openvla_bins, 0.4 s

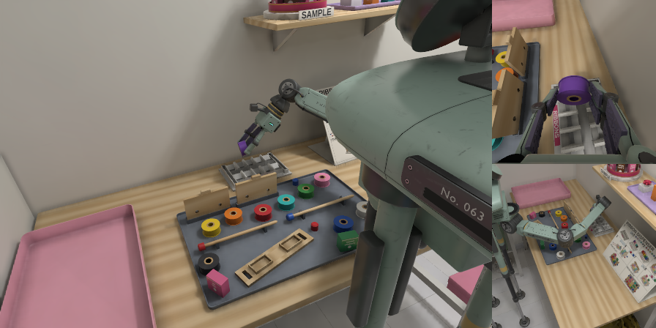R 3 -66 1157, -61 75 26, -23 -48 85, 54. Base. Camera 668, -7 -86 -51

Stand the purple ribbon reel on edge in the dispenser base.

95 124 159 117 87 141 93 128 128 128
